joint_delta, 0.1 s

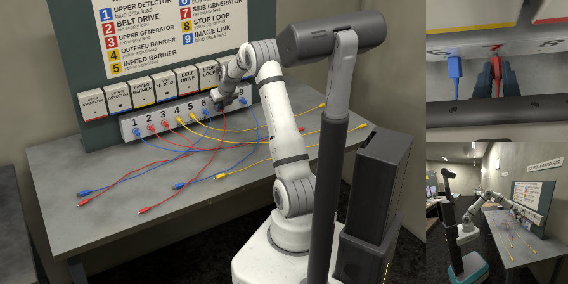R joints 38 35 90 13 26 -21, 618 -411 74, 44 -22 -87, -45 -89 0, 13. Torso joints 428. Base. Camera -336 871 936, 52 -66 -54, -81 -59 -6

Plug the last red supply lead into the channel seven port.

R499510486500498501487 B500500500
